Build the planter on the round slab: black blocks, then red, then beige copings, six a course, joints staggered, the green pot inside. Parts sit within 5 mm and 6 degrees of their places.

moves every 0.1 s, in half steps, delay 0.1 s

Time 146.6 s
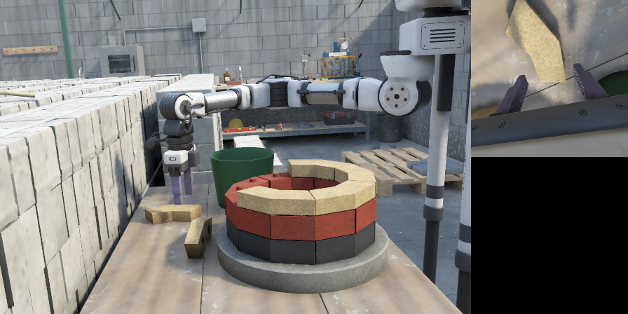C513 R463586513501600499522501598072e530526573

R499548498
R499546498500502500465
R500536500
R500524500
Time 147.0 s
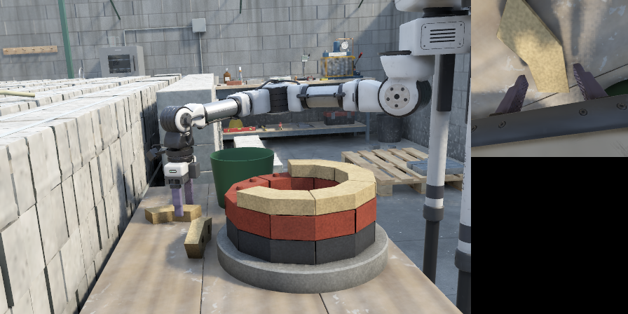C513 R463596513501600499522500597072e530531572

R500512500
hold
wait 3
R500492500
R502476499500498500500
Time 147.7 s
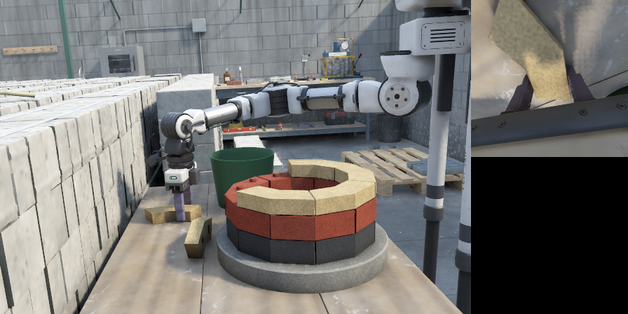C513 R463597513501600499522500597050e530531572

R510444487501488502500
R522416471499472503500
R541396443499448503500e493454490
R557390419500426500500e489454479
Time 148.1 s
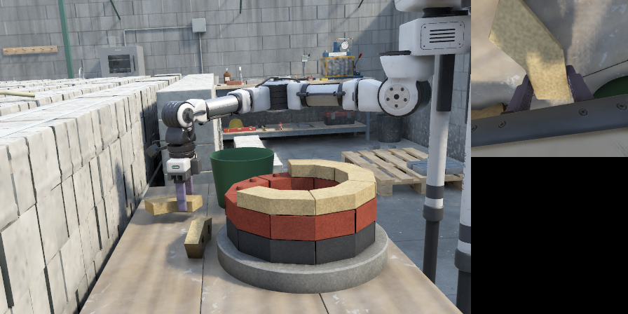C513 R466585509501600499508501600050e529524572

R570390400500410500500
R578392392500402500500
R581404391500400500500
R580420392498400501500
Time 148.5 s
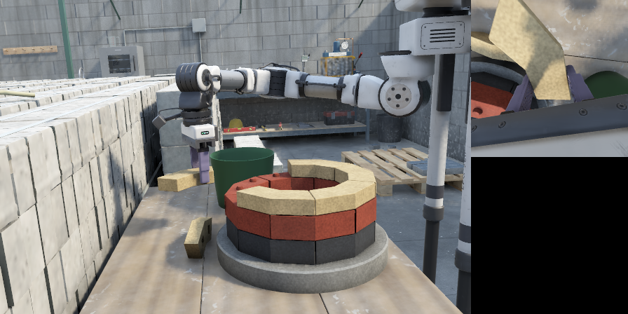C513 R481563488501600500446501584050e525514563

R576446398498406501500
R567470408498416501500e483472444
R549488433500438500500e490472456
R530494459498462501500e494482472
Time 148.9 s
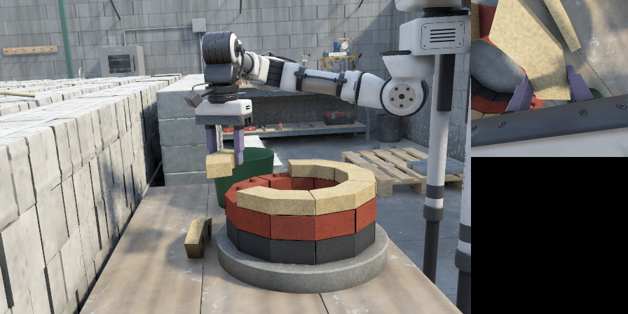C513 R495553468501600500406501534050e521508552

R514498481497482499500
hold
R499498498
hold
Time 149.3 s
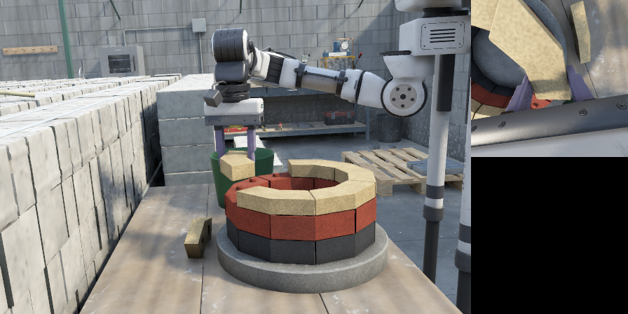C513 R498553464501600499402501522050e521508550

R500500500
R499510503500500496500
R500524504501500493500
R503532503
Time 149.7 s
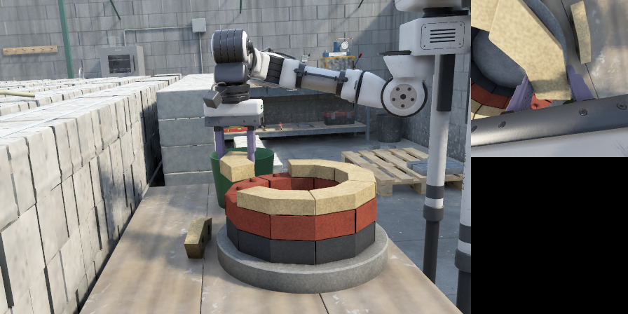C513 R498555465503600500402503522050e521509550

R509534501
R509532501
R504530500500502500522
R502522499
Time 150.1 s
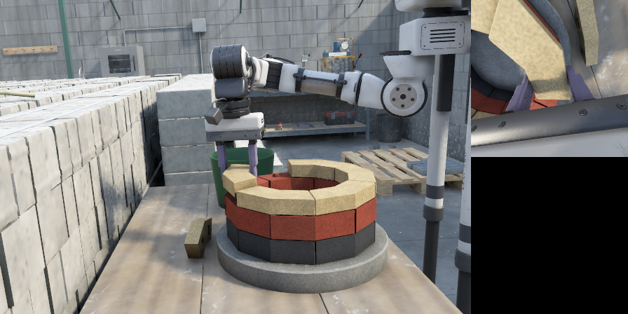C513 R499563465504600501403504523050e520512551

R500514500
hold
hold
hold
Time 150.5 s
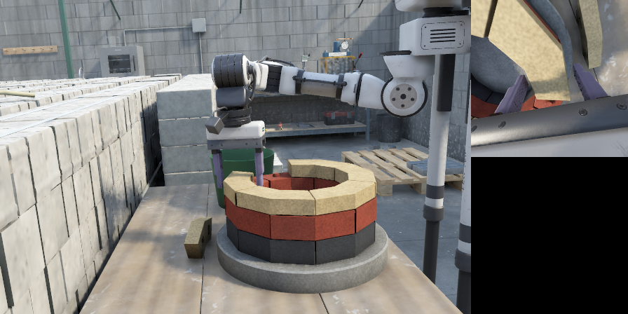C513 R499565465504600500403504523072e520513551

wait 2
R500488500
R502474499
R502458499
R498450501499498498500
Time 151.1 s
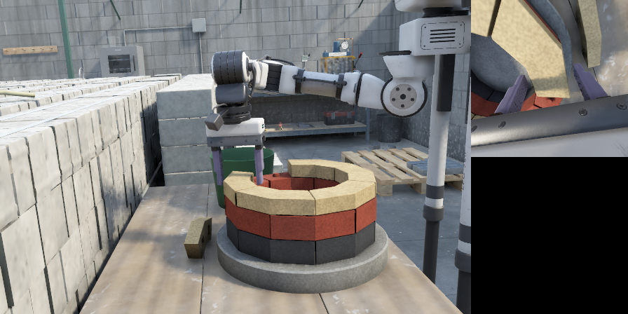C513 R499562465504600500403504523072e520511550

R485458500
R468476501498496496500
R440490502497494493500
R414502502498492490490
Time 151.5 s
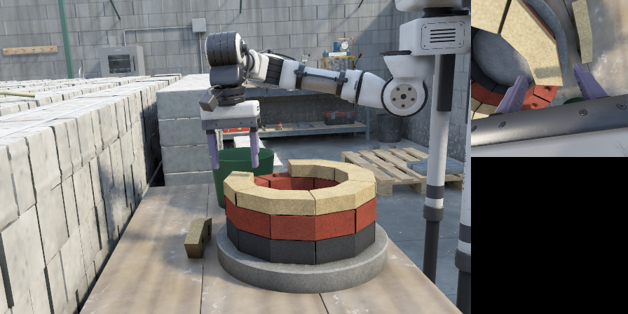C513 R495554465506600499402506521072e520509548

R406520504498490490500
R412538503498490490500
R438562503
R464580502499498498500
